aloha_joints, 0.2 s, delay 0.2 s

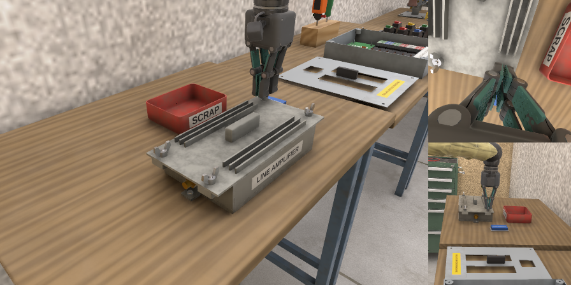R joints 137 54 48 104 -65 -83 -36, 706 -355 91, 0 0 -100, 97 -26 0, 3. Torso joints 453. Camera 466 252 352, 44 -73 -52, -86 -51 -1
[2.395, 0.942, 0.835, 1.815, -1.139, -1.451, -0.634, 0.03, 0.453]

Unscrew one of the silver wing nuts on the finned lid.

[2.471, 0.900, 0.725, 1.815, -1.085, -1.392, 0.182, 0.34, 0.453]
